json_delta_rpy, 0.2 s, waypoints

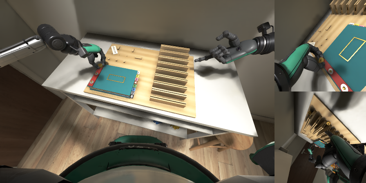R 499 -279 198, 19 95 26, 3 26 -97, 56, tips 17 21 106, 27 143 97, 6 40 64, -10 38 59, -21 38 54. L 503 208 66, -1 0 -100, -85 52 1, 16, tips 16 -32 124, 24 -62 125, 6 -64 125, -10 -41 57, -21 -40 52. Base. Head 1 52. Camera 132 2 446, 49 1 -87, 2 -100 0

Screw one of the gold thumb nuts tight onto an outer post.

{"right": {"position": {"x": 0.0, "y": 0.0, "z": 0.3}, "index": {"index_x": 0.4, "index_y": 0.2, "index_z": 0.1}, "middle": {"middle_x": 0.0, "middle_y": -0.3, "middle_z": 0.7}, "ring": {"ring_x": -0.3, "ring_y": 0.1, "ring_z": 0.4}, "little": {"little_x": 0.6, "little_y": -0.1, "little_z": 0.1}}, "left": {"position": {"x": -0.9, "y": 0.9, "z": -0.4}, "rotation": {"roll": -0.5, "pitch": -0.1, "yaw": -23.5}, "grip": 0.02, "thumb": {"thumb_x": -1.5, "thumb_y": -9.9, "thumb_z": -3.0}, "index": {"index_x": -1.1, "index_y": 6.9, "index_z": -2.1}, "middle": {"middle_x": 0.4, "middle_y": 5.9, "middle_z": -1.8}, "ring": {"ring_x": -0.8, "ring_y": -0.6, "ring_z": -1.3}, "little": {"little_x": 0.1, "little_y": -0.7, "little_z": -0.5}}, "base": {"forward": 0.0, "left": 0.1, "turn_left": 0.0}, "head": {"pan": 0.1, "tilt": -0.1}}
